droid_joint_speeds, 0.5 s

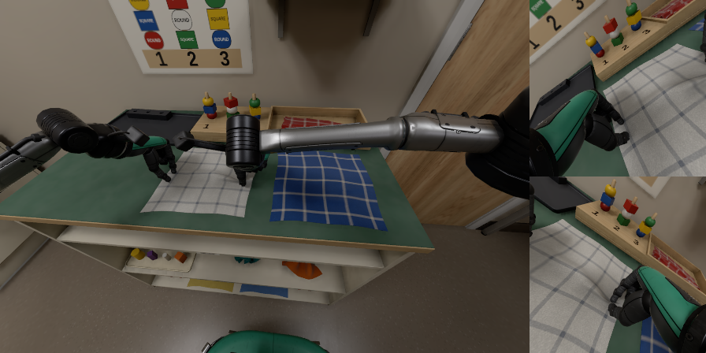R joints 110 14 -98 103 -126 78 -82, 515 101 14, 2 12 -99, 100 0 2, 0, tips 16 30 123, 20 44 121, 6 43 70, -10 40 62, -21 40 56. L joints 28 73 -9 120 65 -66 31, 525 309 16, 0 -11 -99, -100 7 -1, 10, tips 15 -21 125, 17 -50 125, 6 -43 74, -10 -40 66, -21 -39 59. Torso joints 141. Base. Head 6 31. Camera 201 8 356, 68 8 -73, 10 -100 -3

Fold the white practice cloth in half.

[0.00, 0.00, 0.00, 0.00, 0.00, 0.00, 0.00, 1.00, 0.001, 0.022, -0.005, 0.003, -0.020, -0.007, 0.000, 0.001, -0.009, 0.000, 0.001, -0.008, 0.000, 0.000, -0.004, 0.00, 0.00, 0.00, 0.00, 0.00, 0.00, 0.00, 1.00, 0.000, -0.022, -0.004, 0.002, 0.010, -0.003, 0.000, 0.000, -0.004, 0.000, 0.000, -0.003, 0.000, 0.000, -0.002, 0.000, 0.000, 0.000, 0.000, 0.00, 0.00]
